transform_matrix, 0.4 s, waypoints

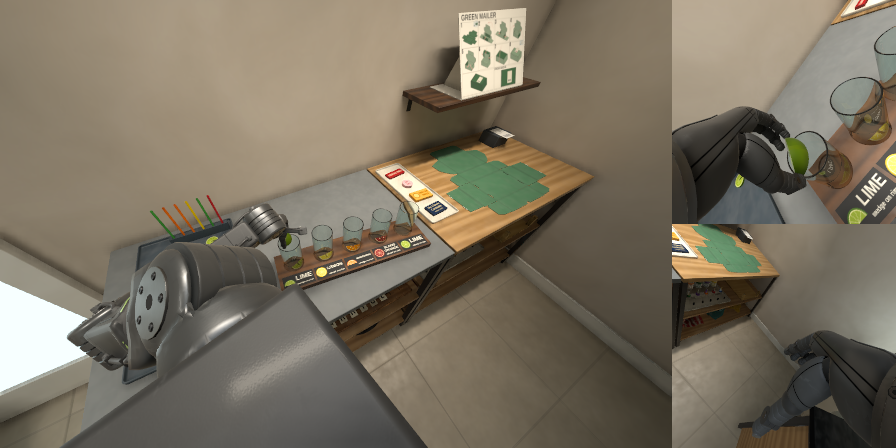R 386 -391 1310, 0 0 -100, 100 0 0, 81, tips 13 -10 103, 18 89 104, 3 90 105, -11 90 102, -24 88 86. L 254 486 1051, 0 2 -100, -52 -85 -2, 43, tips 12 -10 105, 20 -70 105, 5 -61 105, -8 -35 51, -18 -34 46. Base. Head 50 48. Camera 101 60 1586, 43 51 -74, 76 -64 0
right matrix: 0.000 1.000 -0.001 0.386 1.000 0.000 0.002 -0.391 0.002 -0.001 -1.000 1.310; gripper: 0.081; thumb: 0.013 -0.010 0.103; index: 0.018 0.089 0.104; middle: 0.003 0.090 0.105; ring: -0.011 0.090 0.102; little: -0.024 0.088 0.086
left matrix: 0.854 -0.521 0.002 0.254 -0.521 -0.854 0.019 0.486 -0.008 -0.017 -1.000 1.051; gripper: 0.043; thumb: 0.012 -0.010 0.105; index: 0.020 -0.070 0.105; middle: 0.005 -0.061 0.105; ring: -0.008 -0.035 0.051; little: -0.018 -0.034 0.046
base: 0.000 0.000 0.000
head: 0.870 0.839

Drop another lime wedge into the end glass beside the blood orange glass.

right matrix: 0.000 1.000 -0.001 0.387 1.000 0.000 0.002 -0.390 0.002 -0.001 -1.000 1.310
left matrix: 0.678 -0.735 0.010 0.388 -0.735 -0.678 0.004 0.443 0.004 -0.010 -1.000 1.048; gripper: 0.028; thumb: 0.013 -0.014 0.105; index: 0.020 -0.066 0.105
